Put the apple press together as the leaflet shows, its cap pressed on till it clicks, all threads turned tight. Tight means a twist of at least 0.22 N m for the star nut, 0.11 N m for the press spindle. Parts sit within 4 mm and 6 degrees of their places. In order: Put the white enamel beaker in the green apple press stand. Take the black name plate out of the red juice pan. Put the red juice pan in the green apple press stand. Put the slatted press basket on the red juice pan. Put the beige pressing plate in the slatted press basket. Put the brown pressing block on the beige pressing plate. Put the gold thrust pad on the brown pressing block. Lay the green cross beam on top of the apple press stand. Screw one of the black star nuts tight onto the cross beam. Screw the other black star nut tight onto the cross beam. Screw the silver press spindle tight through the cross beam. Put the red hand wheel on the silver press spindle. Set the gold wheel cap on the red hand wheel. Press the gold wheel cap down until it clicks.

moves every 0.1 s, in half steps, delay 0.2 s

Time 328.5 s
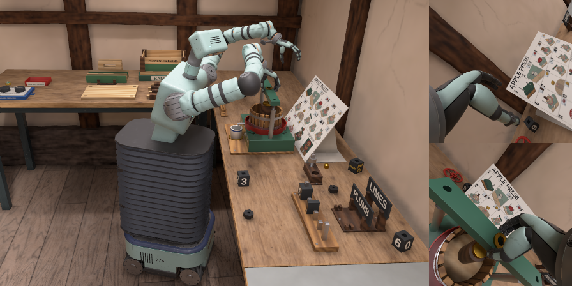C527 R567659695499600499600501508034t513514604i518561605m504561605e535626620 L599641758530594485415534541071t513503605i518419605m503419605e509631815

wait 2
R496504499
R496514499
R497518498
R498518499
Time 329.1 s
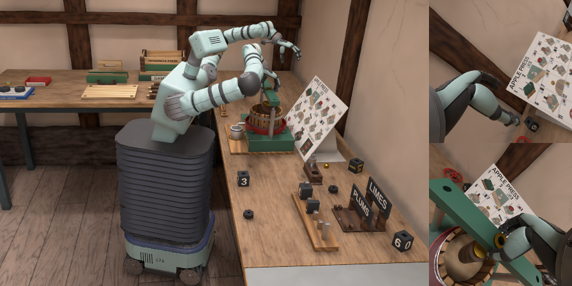C527 R566661695499600499600501508034t513514604i519561605m503561605e536627620 L599641758531594485415534541071t513503605i518419605m503419605e509631815

R497514500
R496506499
hold
hold
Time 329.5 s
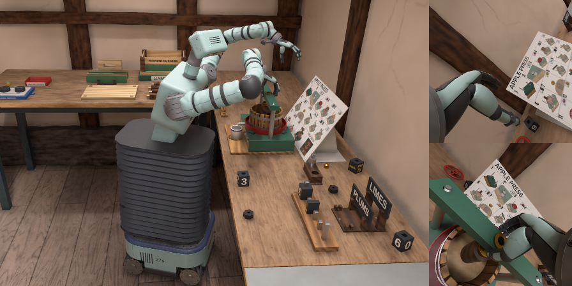C527 R567666695499600499600501508034t513514604i519561605m502561605e536629620 L599641758530594485415534541071t513503605i518419605m503419605e509631815

R497496498t502521495i499487497m501492498
Rt501507499i500495499m500497499
R498494499t500499500i500501500m500501500
Rt500499500i500501500
R496494499t500499500i500502500m500502500
Rt500499500i500502500m500503500
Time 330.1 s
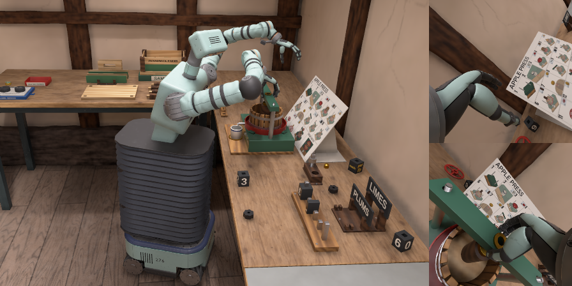C527 R567666695499600499600501508037t513512604i519561606m503562605e537629620 L599641758531594485415534541071t513503605i518419605m503419605e509631815

Rt500496500i500506500m500506500
Rt500492500i499511500m500510500
Rt500492500i499511500m500510500
Rm501507500
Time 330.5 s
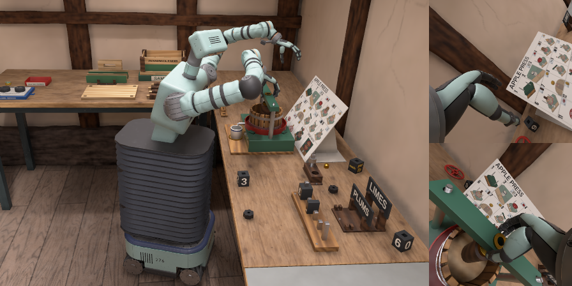C527 R566665696499600499600501508045t513509605i519566606m503567606e536629620 L599641759531594485415534541071t513503605i518419605m503419605e509631815

Rt500498500
R497482498
R497460498
R505442486500502500500e492484497
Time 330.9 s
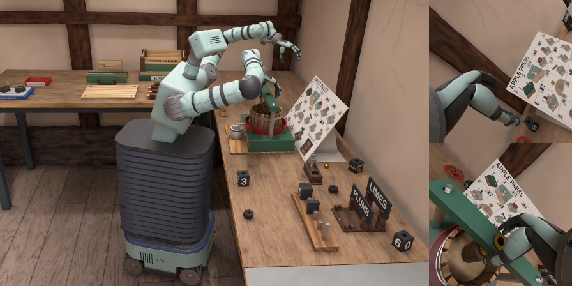C527 R566665696499600499600501508060t513503605i518575606m503576606e536628620 L599641758530594485415534541071t513503605i518419605m503419605e509632815

R514430468
R526442442501504498500
R538462419501506498500
R546480407500506500500
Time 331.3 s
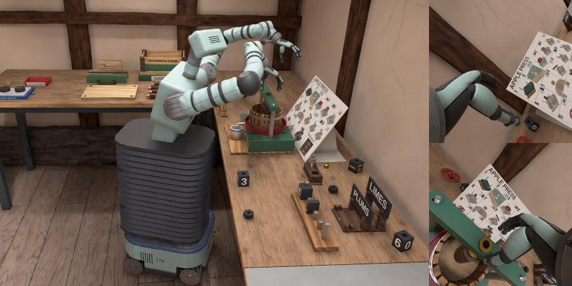C527 R569653691499600499600501507060t513503605i518576606m504576606e533624615 L599641759531594485415534541071t513503605i518419605m503419605e509631815

R548488406500506500500
R546492405498506499500e494532448
R545494406498508499500e490534453
R546498407500508500500e493534460
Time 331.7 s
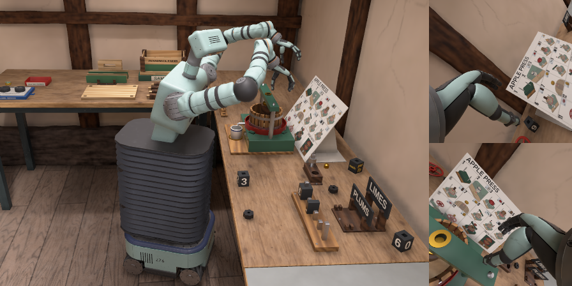C527 R580649671499600500600501502060t513503605i518576606m504576606e530629602 L599641758530594485415534541071t513503605i518419605m503419605e509631815

R548498406500506500500
R546502405498506499500
R545498406500508497500
R545500406
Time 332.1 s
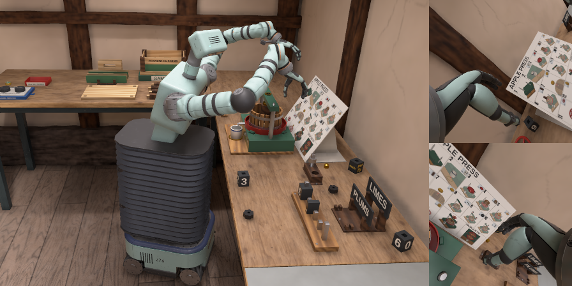C527 R589649653499600500600501498060t513503605i518576606m504576606e529634595 L599641758530594485415534541071t513503605i518419605m503419605e509632815

R546498407498506499500
R546500407498508499500
R546502407500508500500
R546506407501506498500
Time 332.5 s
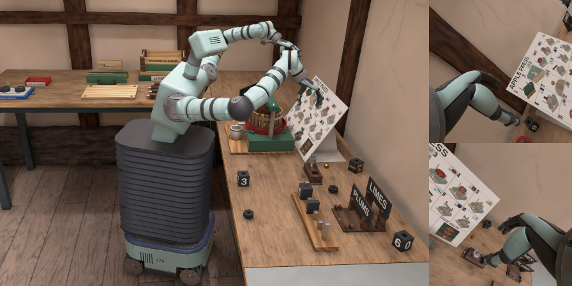C527 R600649632499600500600501493060t513503605i518576606m504576606e527639590 L599641758531594485415534541071t513503605i518419605m503419605e509631815

R545516409500506497500
R542530414498506499500
R540546420498506499500
R535562429500506497500
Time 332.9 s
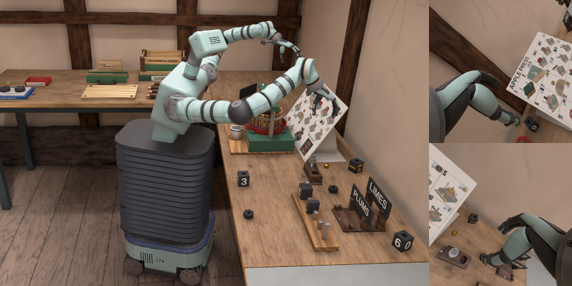C527 R613653609499600500599501488060t513503605i518576606m504576606e528643590 L599641758531594485415534541071t513503605i518419605m503419605e509631815

R530574440500504497500
R523582452498504499500
R519590462
R514596471
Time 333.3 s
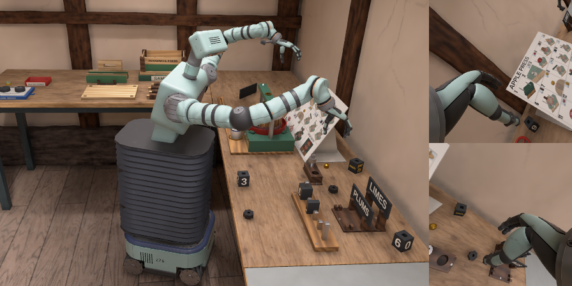C527 R621668594499600500599501484060t513503605i518576606m504576606e529651589 L599641758531594485415534541071t513503605i518419605m503419605e509631815

R508598479500502497500
R505598486
R502596491
R498580496
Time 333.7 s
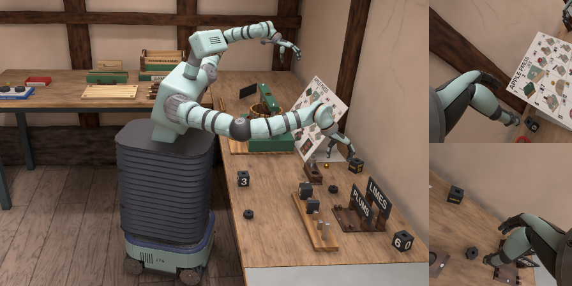C527 R624687588500600500598500483060t513503605i518576606m504576606e529660588 L599641758531594485415534541071t513503605i518419605m503419605e509631815

R497558498
R497532500
R497508500
hold
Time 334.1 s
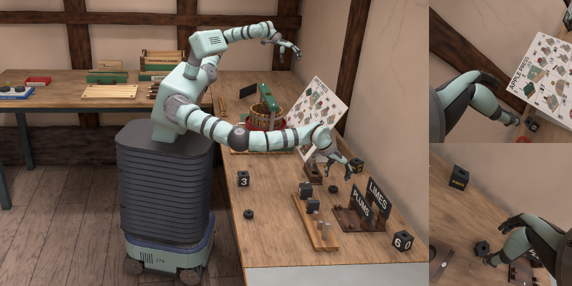C527 R625707586500600500598500482060t513503605i518576606m504576606e528670587 L599641758531594485415534541071t513503605i518419605m503419605e509631815

hold
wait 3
R498496503
hold
hold
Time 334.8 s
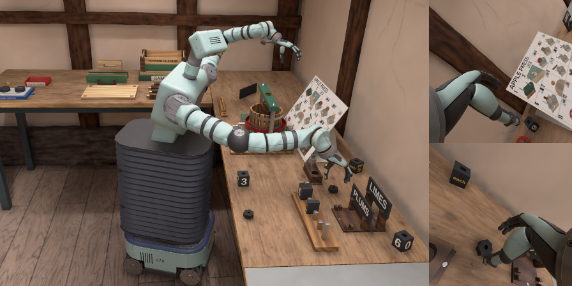C527 R625707586500600500598500482060t513503605i518576606m504576606e528670588 L599641758531594485415534541071t513503605i518419605m503419605e509631815

R495510496502500501500t500501500m500499500
R495526496t500503500i500499500
R495536496t500501500
R497538498
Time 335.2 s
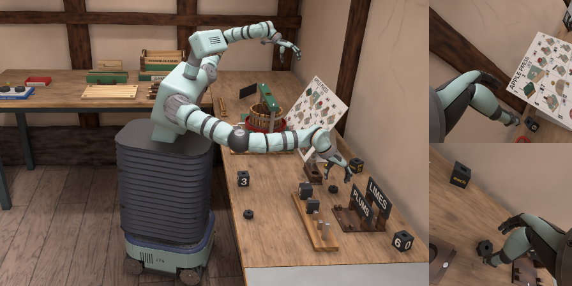C527 R625708587500600500598500483060t513503605i518576606m504576606e528670588 L599641758531594485415534541071t513503605i518419605m503419605e509631815

R497532500t500499500
R494524501
R494510501
R497500500
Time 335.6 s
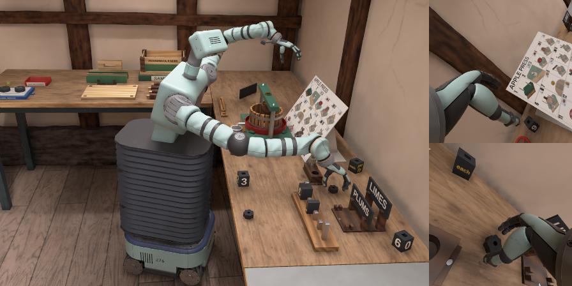C527 R625717586500600500598500483058t513504605i518575606m504575606e527675589 L599641758531594485415534541071t513503605i518419605m503419605e509631815

hold
hold
Rt500503500i500498500m500497500
Rt500505500i500496500m500495500
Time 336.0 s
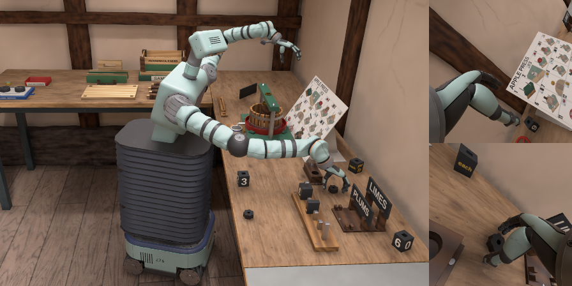C527 R625719586500600500598500483058t513504605i518575606m504575606e527675589 L599641758531594485415534541071t513503605i518419605m503419605e509631815

R496496499i500496500m500495500
Rt500504500i500496500m500495500
Rt500504500i500496500m500495500
Rt500504500i500495500m500495500
Rt500504500i500496500m500494500
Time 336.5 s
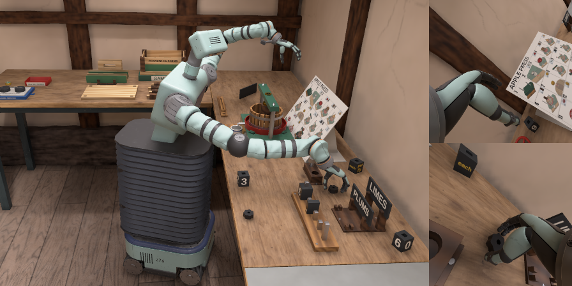C527 R624719586500600500598500483048t513509605i518570606m504569606e527675589 L599641758531594485415534541071t513503605i518419605m503419605e509631815

Rt500504500i500495500m500494500
Rt500504500i500495500m500494500
Rt500504500i500494500m500494500
Rt500504500i500494500m500494500
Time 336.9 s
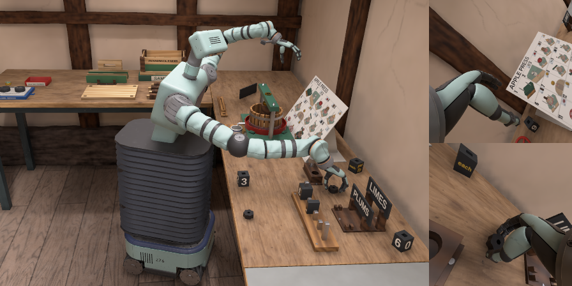C527 R624719586500600500598500483037t513514605i518564606m504562606e527675589 L599641758531594485415534541071t513503605i518419605m503419605e509631815

Rt500499500i500494500m500499500
Ri500494500m500500499
Rt500506499i500497499m500497499
Rt501514497i500495498m500494498
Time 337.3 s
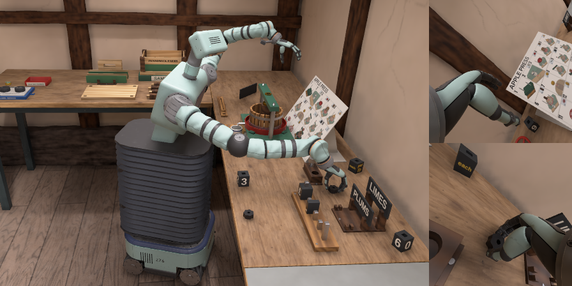C527 R624718586500600500598500483032t513514605i518559606m504558606e527675589 L599641758531594485415534541071t513503605i518419605m503419605e509631815

Rt501517497i499494498m500494498
Rt501515497i499493498
hold
Rt500513498
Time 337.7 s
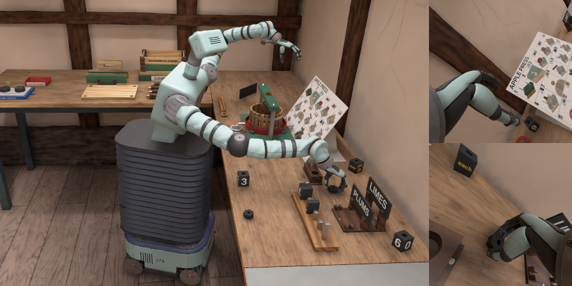C527 R625719586500600500598500483029t513516604i518558605m503558605e527675589 L599641758531594485415534541071t513503605i518419605m503419605e509631815

hold
hold
R497476500e505484504
R497450500e506472502
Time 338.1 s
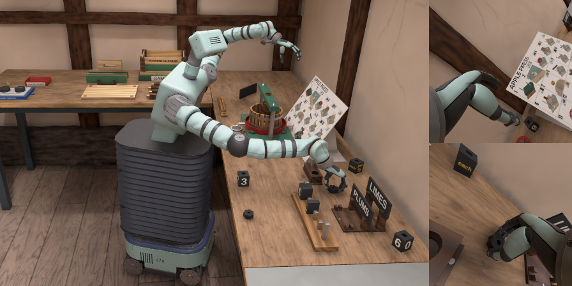C527 R624719586500600500598500483029t513516604i517557605m503558605e527675589 L599641758531594485415534541071t513503605i518419605m503419605e509631815

R496424502
R494404505
R492396511500498500500
R490394517500494500500
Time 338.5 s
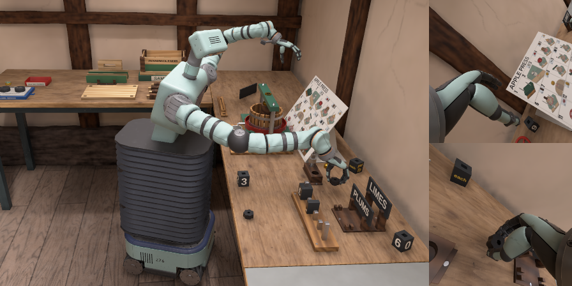C527 R624704587500600500598500482029t513516604i517557605m503558605e528667587 L599641758531594485415534541071t513503605i518419605m503419605e509631815

R485394526500492500500t501515497i500492498m500494498
R481400538500490500500t501516497i500491498m500493498
R476406549500488500500t501518496i500490498
R470414560500484500500t501519496m501492498
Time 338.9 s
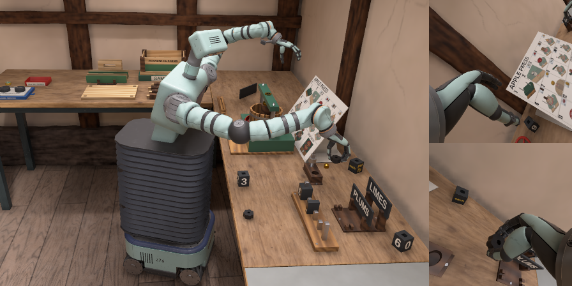C527 R622681593500600500599500488029t513516604i518557605m503557605e528658587 L599641758531594485415534541071t513503605i518419605m503419605e509631815

R466428569502480501500i499490497e499468504
R463440580502478501500
R460452587500478500500
R459464592502476501500
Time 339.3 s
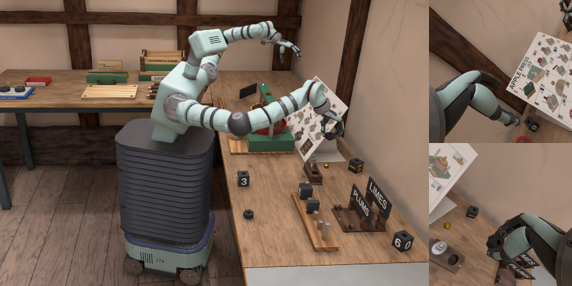C527 R616667606500600500600500500029t513516605i518557605m504557606e527652587 L599640758531594485415534541071t513503605i518419605m503419605e509631815

R458472593502474501500
R457480595502474501500
R456482597502474501500
R456482597502474501500
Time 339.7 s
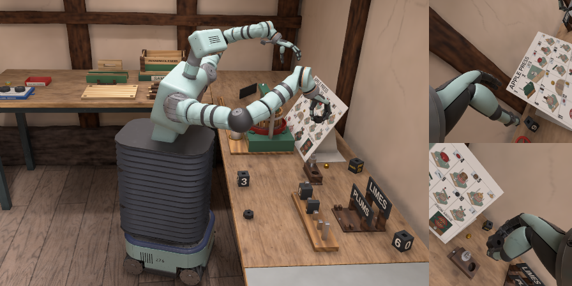C527 R606659629500600500598500521029t513516605i517557605m504557606e528648588 L599641758530594485415534541071t513503605i518419605m503419605e509631815

R457484598502474501500
R457482598502474501500
R456482597502474501500
R456482597502474501500
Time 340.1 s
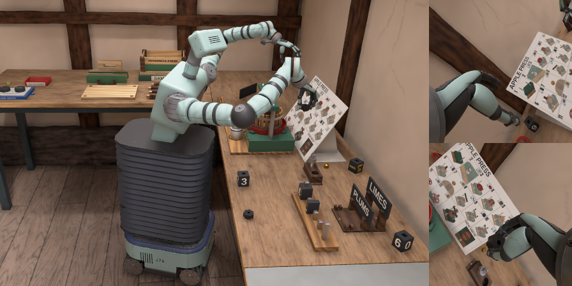C527 R598656648500600500593500537029t513516605i517557605m504557606e530647592 L599641758531594485415534541071t513503605i518419605m503419605e509631815

R455482594502474501500
R455482594500474500500
R455482594501474498500
R455482594503474500500
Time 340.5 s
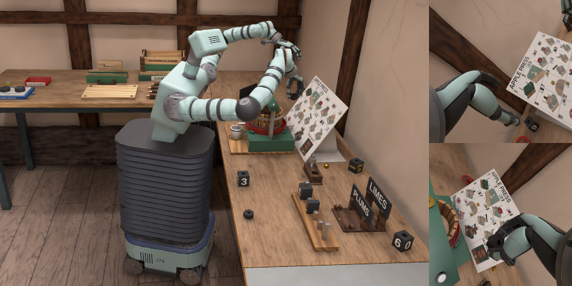C527 R589653669499600500583501555029t513516605i517557605m504557606e534643600 L599641758531594485415534541071t513503605i518419605m503419605e509631815

R457482595502474501500
R457482595500474500500
R455482594500474500500
R456484592502474501500
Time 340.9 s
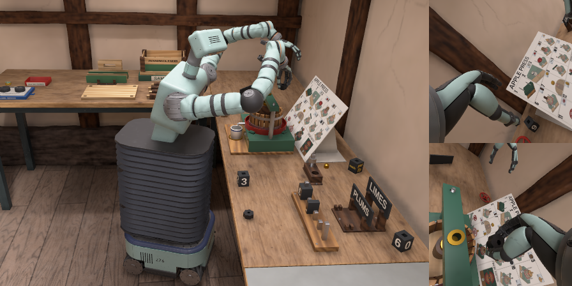C527 R578649694500600499569501572029t513516605i517557605m504557606e539639616 L599641758530594485415534541071t513503605i518419605m503419605e509631815

R455488594503474500500
R455492594501476498500
R458504591501476498500e504508578
R459516582503478500500e505522571
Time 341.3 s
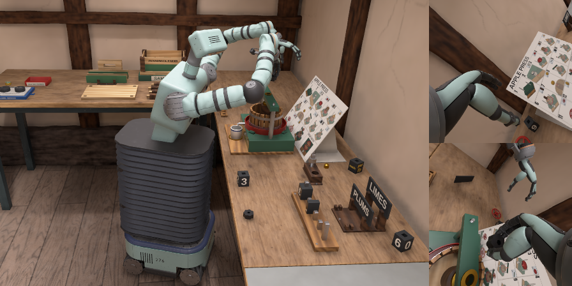C527 R570647712499600499555501583029t513516605i517557605m504557606e540636628 L599641758530594485415534541071t513503605i518419605m503419605e509631815

R473526553502484501500
R486532522
R494522505501498498500
hold
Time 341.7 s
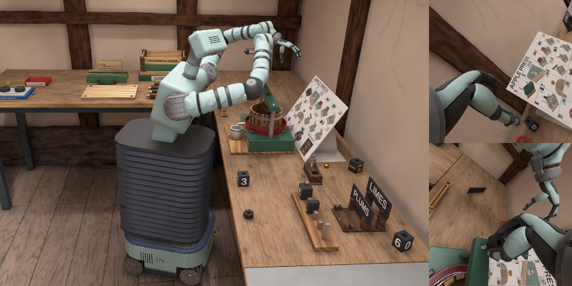C527 R564652728499600499543501590029t513516605i517557605m504557606e541639642 L599641759531594485415534541071t513503605i518419605m503419605e509631815

Rm500492497
hold
R497498498
R498506496500500497500
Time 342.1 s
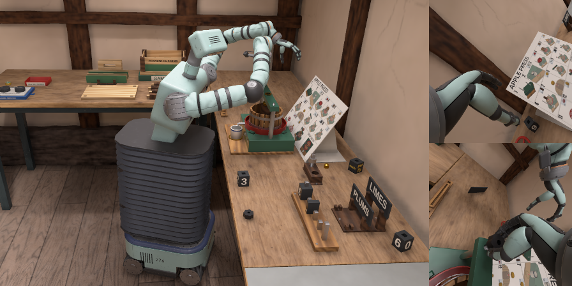C527 R563654728500600500543500590029t513516605i517557605m504557606e541641642 L599641758531594485415534541071t513503605i518419605m503419605e509631815

R496514495496500495500
R496516495498500496500
R497514498
R498508499
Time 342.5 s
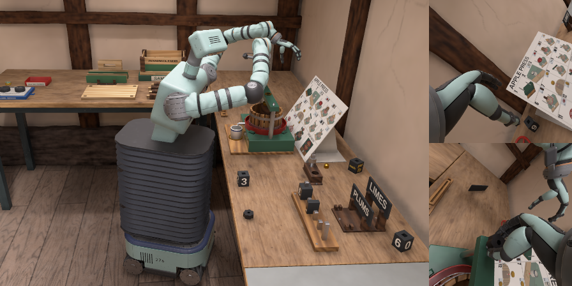C527 R563656728502600498543501590029t513516605i517557605m503557606e541642641 L599641758530594485415534541071t513503605i518419605m503419605e509631815

hold
hold
hold
R487496520500500503500t500510498i500495499m500496498
R475494534504500505500t500501500i500500501m500500501
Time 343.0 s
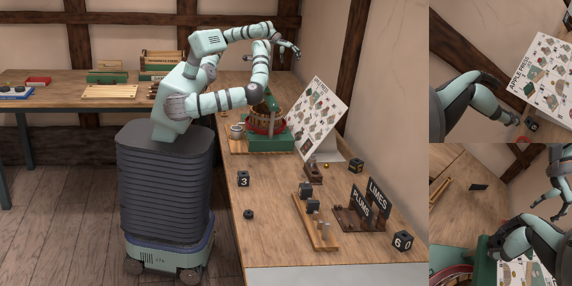C527 R563658728502600499543500590029t513516605i517557605m503557605e542644641 L599641758531594485415534541071t513503605i518419605m503419605e509631815

R465494504t502502500i500504501m500502501
R473496460t501500500i500506501m500504501
R517496443t500495500i500509500m500509500
R560496453t500497500
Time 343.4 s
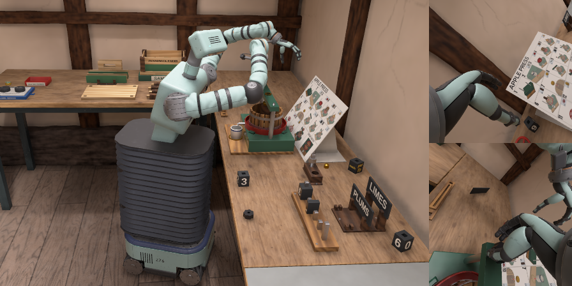C527 R559658730500600500543500590028t513516605i517556605m503556606e541643642 L599641759530594485415534541071t513503605i518419605m503419605e509631815

R566500492m499494498
R539500534i498493499m499496498
R481496556m500499499
R432496544t500501500i500499500
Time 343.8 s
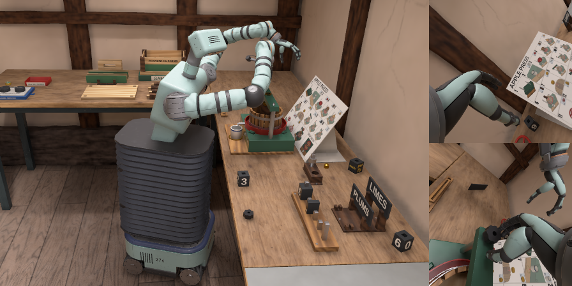C527 R569658725499600500542500591041t513512605i518566606m504565606e542644642 L599641758530594485415534541071t513503605i518419605m503419605e509632815

R426496500t505505500
R454496458t509512500i501501500
R516496442t503505500
R563498455e505524484
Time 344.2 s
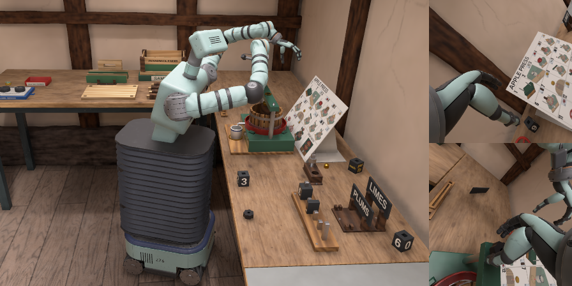C527 R558658729501600500542500591041t512511604i517564605m504565605e542643638 L599640759531594485415534541071t513503605i518419605m503419605e509631815

R567500497m499491499
R540498537t499500500i498492500m499494500
R481496553i499497500m500499500
R431496543i500499500
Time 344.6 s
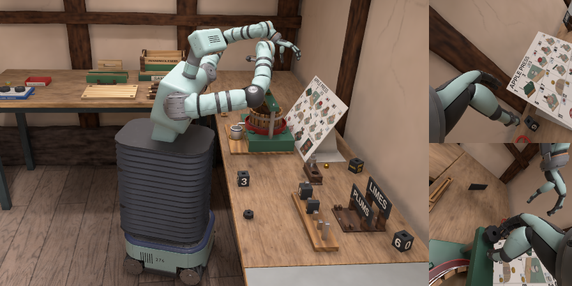C527 R567658724500600500542500591040t513514604i518567605m504566605e542645638 L599641759530594485415534541071t513503605i518419605m503419605e509631815

R426496500t507503501
R453496460t513512501
R515498444t505505500i500501500
R563498455t501502500
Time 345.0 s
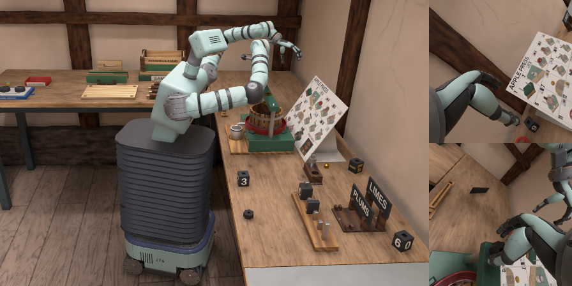C527 R558658729501600500542500591041t511511605i518564605m504565605e542643639 L599640759531594485415534541071t513503605i518419605m503419605e509631815

R568500496t499500500m498491499
R540500537i498493500
R479496554m500498500
R431494543i500499500m500500501
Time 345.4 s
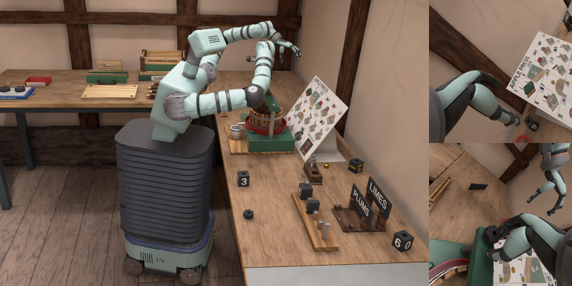C527 R568658724500600500542500591040t514514604i518567605m504566605e542645638 L599641759530594485415534541071t513503605i518419605m503419605e509631815

R426494500m500501500
R453496460t512512501
R515498444t504505500e508522456
R563498455t500501500
